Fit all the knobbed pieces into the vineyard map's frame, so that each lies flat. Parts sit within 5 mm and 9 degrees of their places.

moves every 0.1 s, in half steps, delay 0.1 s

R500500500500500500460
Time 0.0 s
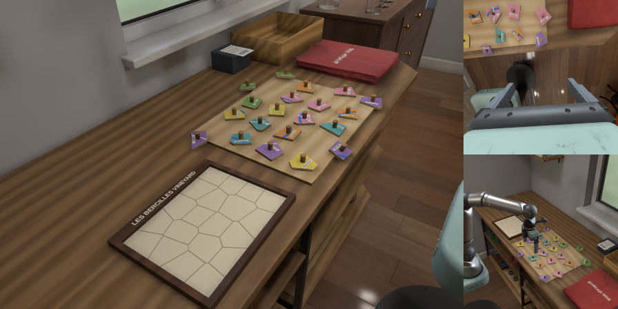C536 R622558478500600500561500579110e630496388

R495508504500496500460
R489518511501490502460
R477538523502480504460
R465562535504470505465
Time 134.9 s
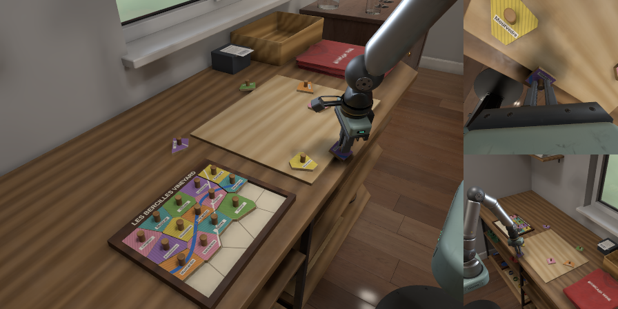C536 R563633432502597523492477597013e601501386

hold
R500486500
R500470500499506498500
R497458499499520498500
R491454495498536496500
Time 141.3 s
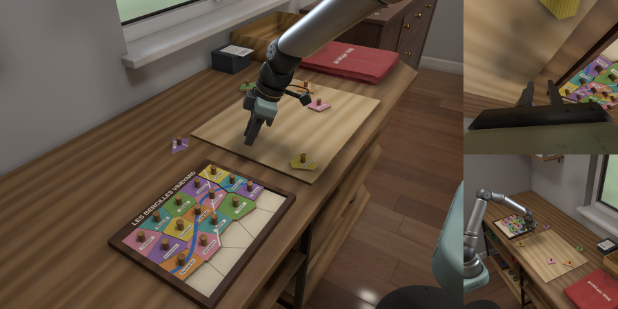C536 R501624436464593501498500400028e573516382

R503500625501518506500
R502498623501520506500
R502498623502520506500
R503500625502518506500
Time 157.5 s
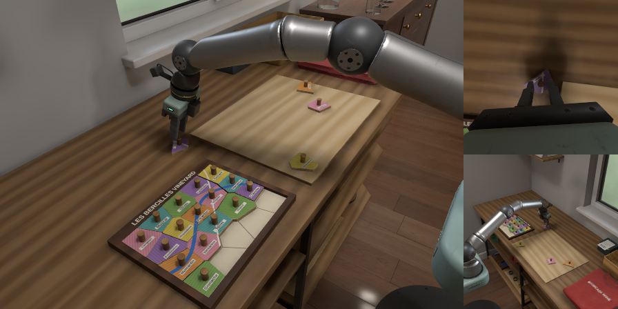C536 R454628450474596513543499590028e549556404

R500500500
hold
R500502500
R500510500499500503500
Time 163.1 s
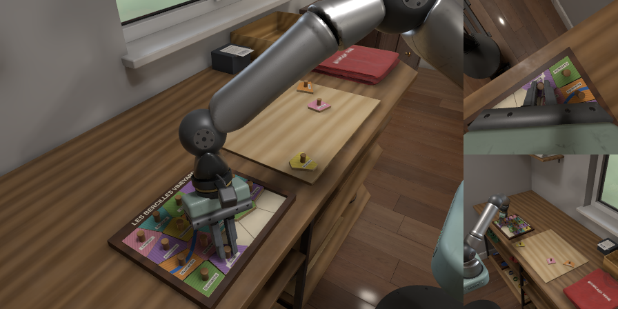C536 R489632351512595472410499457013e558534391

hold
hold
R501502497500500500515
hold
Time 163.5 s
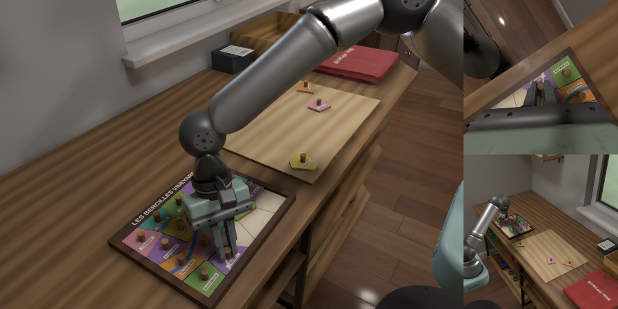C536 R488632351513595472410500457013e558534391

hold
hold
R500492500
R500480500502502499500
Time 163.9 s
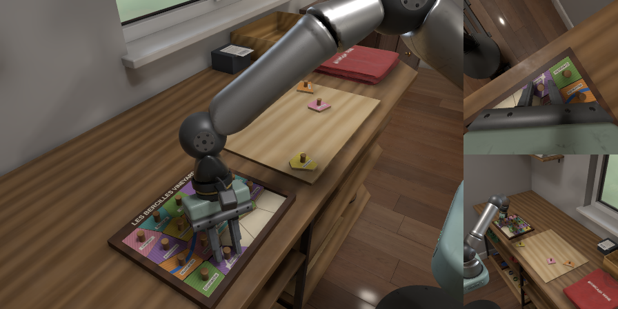C536 R489632351513595472410500457028e558534390

R502468506503508501500
R508462514505516502500
R521468534508522503500
R538484558510526502500
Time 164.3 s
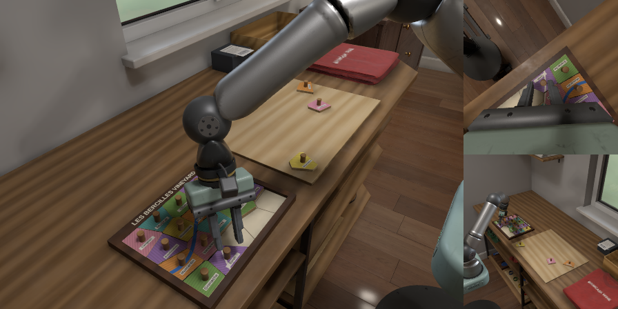C536 R490625353509596474406500465028e561529390

R552496582510528502500e557446511
R562500595510528502500
R567500602512526502500
R568502604511528500500
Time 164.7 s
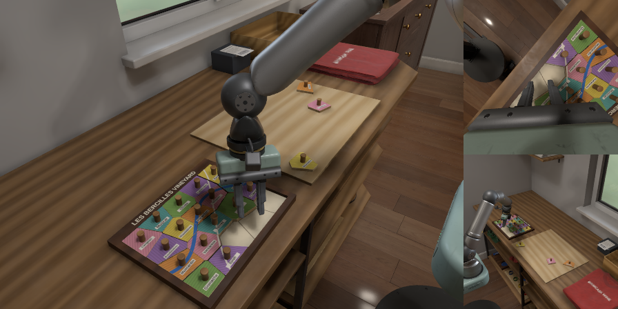C536 R502624372502598481401499486028e574518392

R570502603511528500500
R571500605511528500500
R568500604510528498500
R568502604512526497500
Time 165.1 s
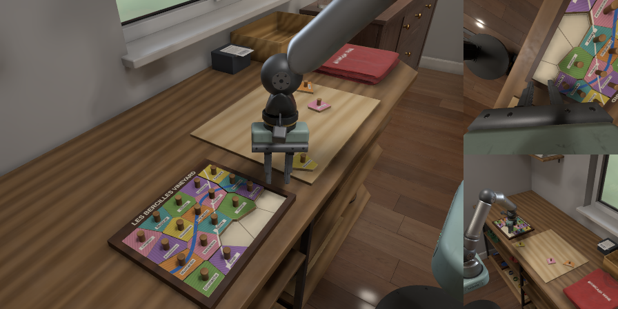C536 R518624395499599488400499507028e587509395

R567502600512526497500
R562500595510528498500
R550504576509526496500
R535508550509520496500
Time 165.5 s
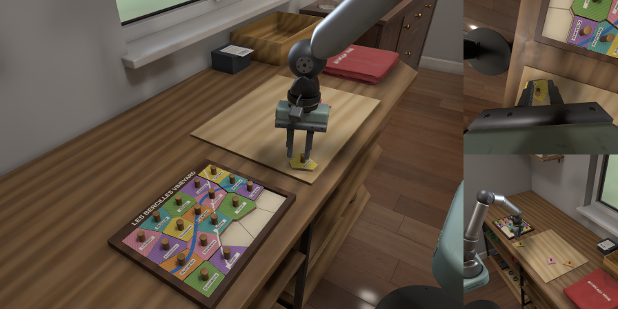C536 R532625416499600496404500528028e596506397

R518510527506512498500
R507510510502506499500
R501508502
hold
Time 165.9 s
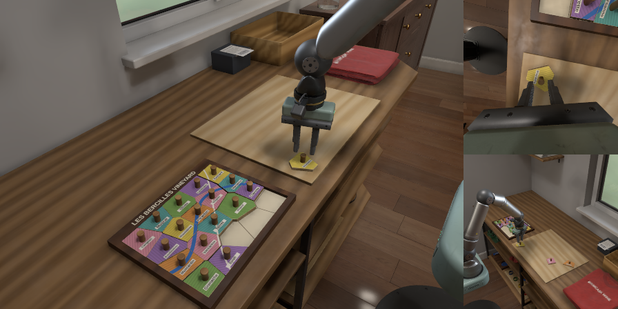C536 R535627421500600499407500536028e597505398

hold
hold
R500510500
R499518498
R499522498
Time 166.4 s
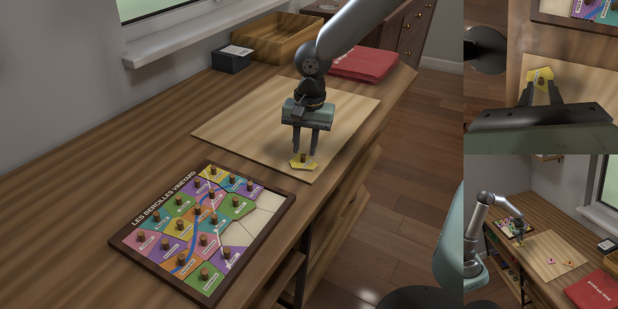C536 R535628421500600500407500536028e596506398

R500522500502500499500
R500518500
R500512500500500500500
hold
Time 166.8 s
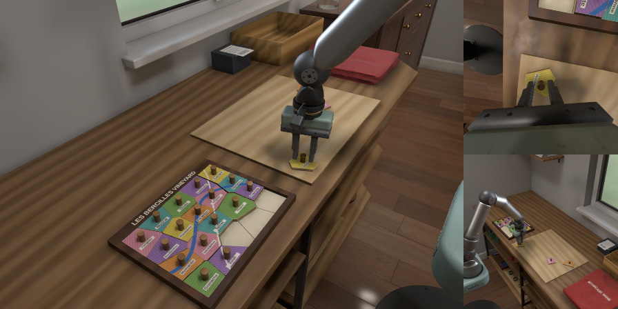C536 R535633421500600500407500536028e593508400

hold
R499500498500500500471
hold
R500500500
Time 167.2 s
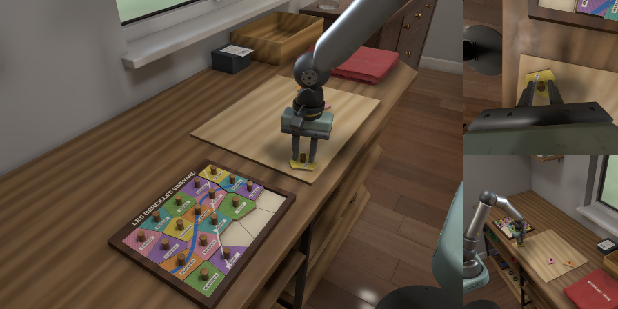C536 R535633421500600500407500536015e593508400

hold
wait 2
R500486500
R499470498
R496456495500498500500
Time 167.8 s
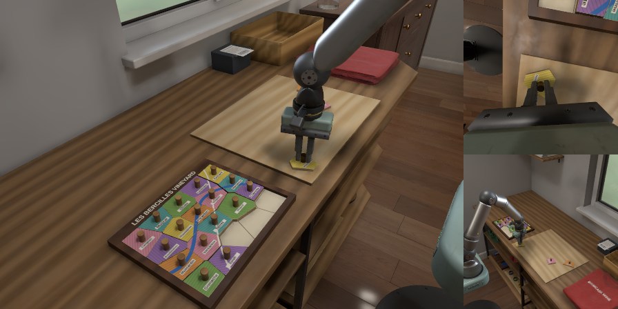C536 R535632421500600500407500536013e593507399

R488452488
R474464463500498500500
R457480440500496500500
R441492423500496500500
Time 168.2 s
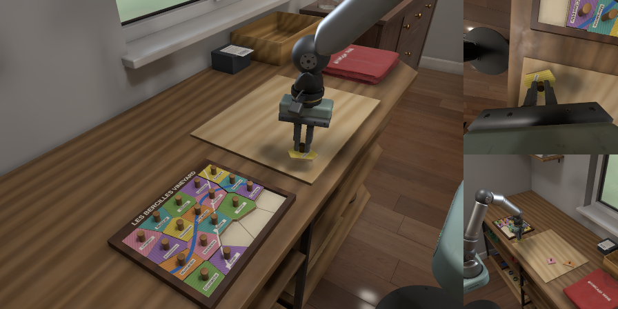C536 R532623417500600500406500535013e597505395

R433498414500496500500
R430500408500494500500
R430500408e453520470
R430500408498496501500e451522467
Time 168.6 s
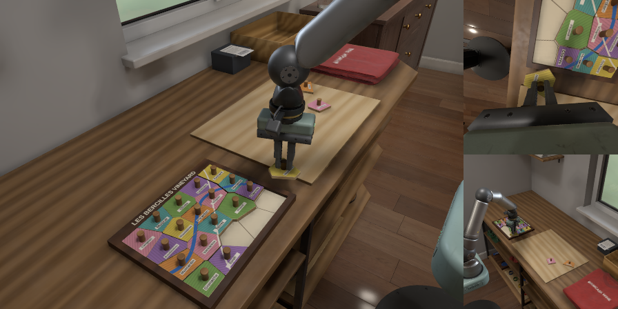C536 R518622399500600500405500531013e589507391

R429502406498496501500e450526469
R432500407500496500500e449528472
R434502411501496502500e451532471
R444506426501496502500e456530473
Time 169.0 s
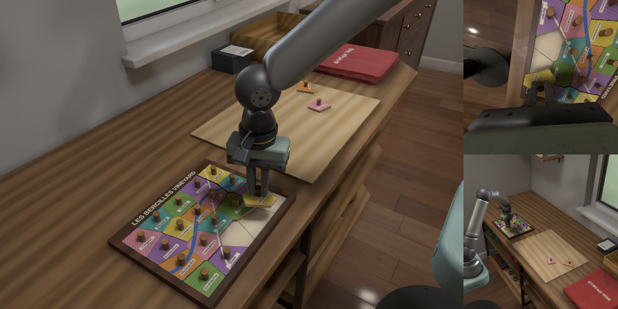C536 R503622378501600500404501529013e578513384

R457514445500496500500e462528477
R473522468498496501500
R489530485
R498528496
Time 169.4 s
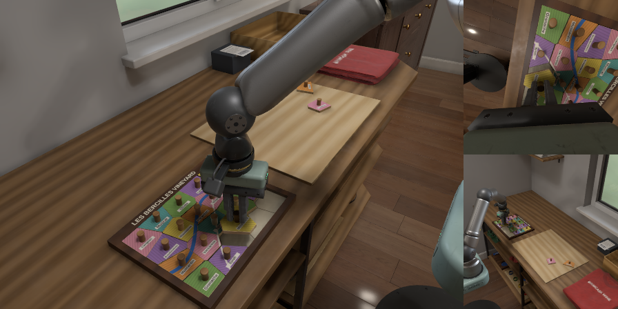C536 R493626365500600500403500525013e568520379

R499524498
R500512500
hold
hold
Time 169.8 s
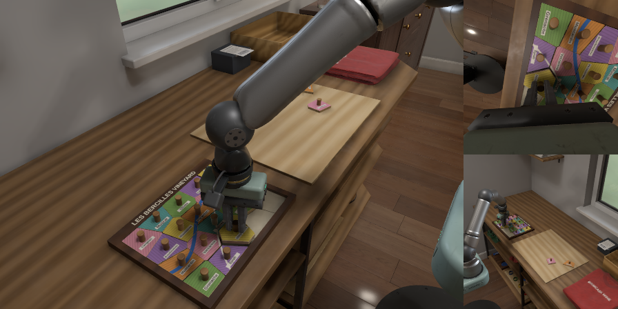C536 R493630365500600500403500525013e567521379

hold
hold
R500502500496500502500
R500506500494500502500
R500508500
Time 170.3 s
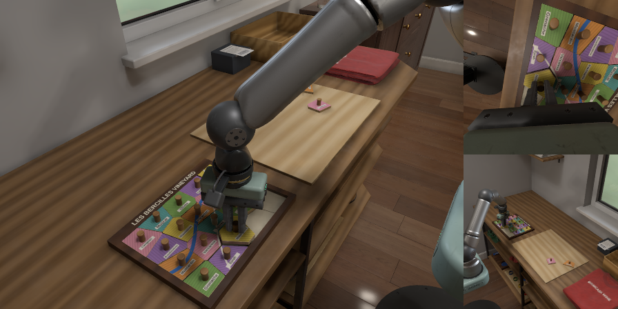C536 R493630365499600498403500525013e567521380

R500512500
R498512501
R498512501
R500510500
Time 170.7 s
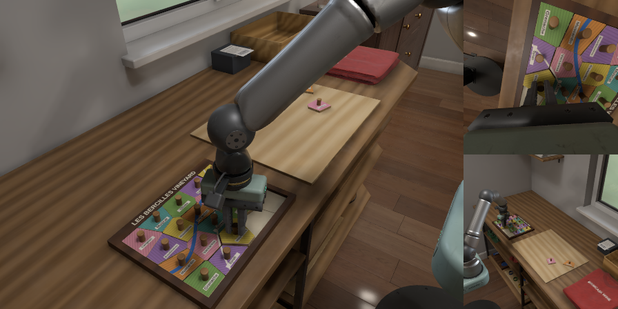C536 R492632365499600497403500525013e566522380

R502506499
R500502500
hold
R500502500
hold
R500502500499500498515
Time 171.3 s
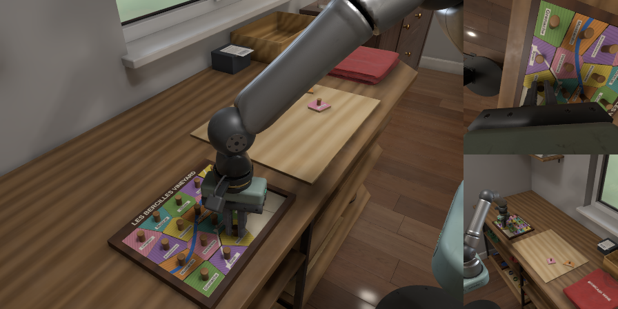C536 R492633364499600497403500525013e566522380

hold
hold
hold
R500498500
R500486500
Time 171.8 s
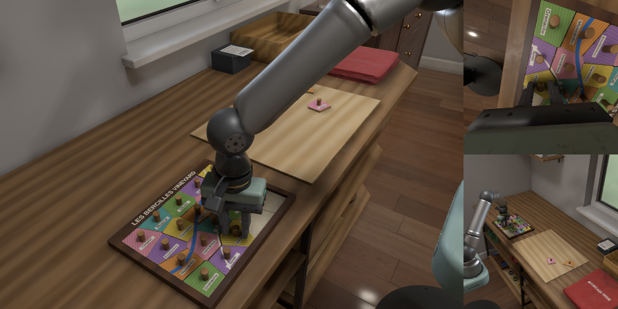C536 R492633364500600497403500525028e565523380

R501472502
R504462509
R509462520
R518476547
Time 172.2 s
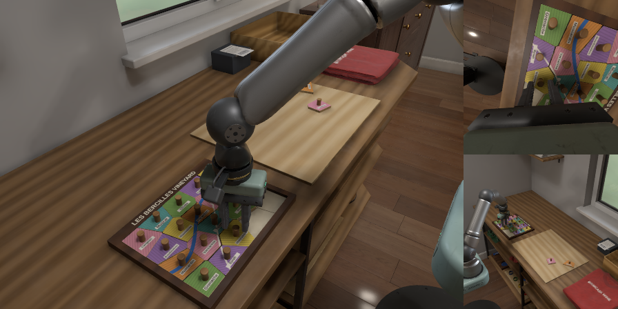C536 R493628365500600497403500525028e568520381

R528490575
R537498597
R543500606
R543500612
